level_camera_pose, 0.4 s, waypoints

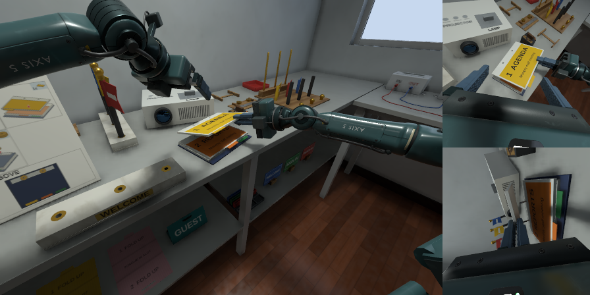R 55 261 556, -78 27 56, 20 96 -18, 6. L -90 142 457, 27 65 72, 94 -1 -34, 110. Base. Head -20 34. Camera 352, 0 56 83, 100 0 0
R514565389422527556520596482006 L478535364527565572594499466110 B500500500 E500500

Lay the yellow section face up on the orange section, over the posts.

R514566389421527556520596482000 L478536364527565572594498467110 E501500
